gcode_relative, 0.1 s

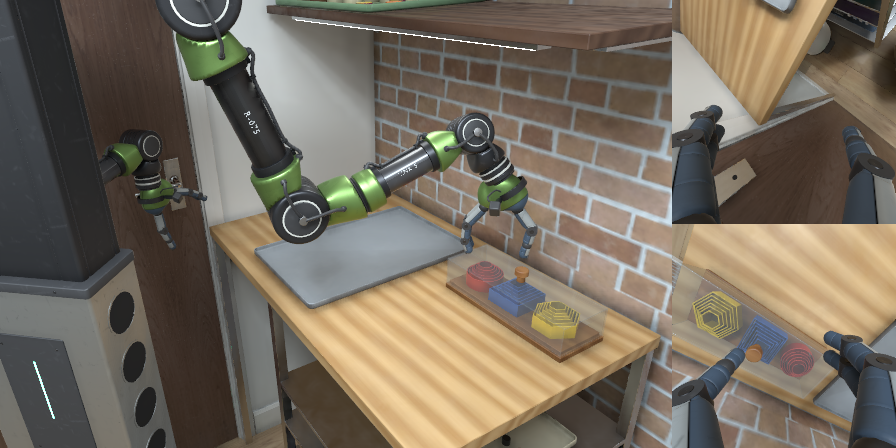R 282 -685 164, 0 2 -100, 14 99 2, 87, tips 0 -53 145, 12 51 147, -12 51 146. L 457 78 99, 53 -27 -80, -76 27 -60, 126, tips 0 75 145, 12 -74 147, -12 -74 147. Base. Camera -713 -603 682, 88 21 -43, 21 -98 -4

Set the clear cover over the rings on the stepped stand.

T1 G91 G1 X-6.2 Y12.7 Z2.4 A0.0 B0.0 C0.0 S89.6
T2 G91 G1 X-0.2 Y0.3 Z0.1
